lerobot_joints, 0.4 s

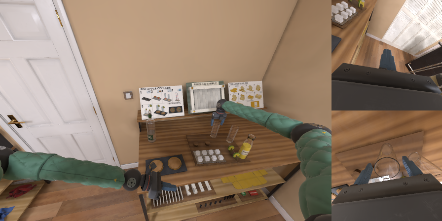R joints 67 62 -76 71 82 -80 18, 840 -669 161, 0 0 -100, -15 -99 0, 84. L joints 77 36 -118 130 -76 2 -29, 406 -123 192, -23 -91 -35, -94 12 31, 0. Torso joints 859. Base. Camera 153 -25 801, 83 -19 -52, -22 -97 0
{"right_j1.pos": 67.3, "right_j2.pos": 61.9, "right_j3.pos": -76.3, "right_j4.pos": 71.2, "right_j5.pos": 81.8, "right_j6.pos": -80.2, "right_j7.pos": 17.5, "right_grip.pos": 76, "left_j1.pos": 76.5, "left_j2.pos": 35.9, "left_j3.pos": -117.5, "left_j4.pos": 129.8, "left_j5.pos": -75.9, "left_j6.pos": 2.5, "left_j7.pos": -28.6, "left_grip.pos": 0, "t1.pos": 858.8, "forward.pos": 0.0, "left.pos": 0.0, "turn_left.pos": 0.0}

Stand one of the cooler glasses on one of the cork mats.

{"right_j1.pos": 66.6, "right_j2.pos": 61.6, "right_j3.pos": -76.2, "right_j4.pos": 70.7, "right_j5.pos": 81.7, "right_j6.pos": -79.5, "right_j7.pos": 17.3, "right_grip.pos": 41, "left_j1.pos": 76.6, "left_j2.pos": 35.9, "left_j3.pos": -117.6, "left_j4.pos": 129.8, "left_j5.pos": -75.9, "left_j6.pos": 2.4, "left_j7.pos": -28.6, "left_grip.pos": 0, "t1.pos": 858.9, "forward.pos": 0.0, "left.pos": 0.2, "turn_left.pos": 0.0}
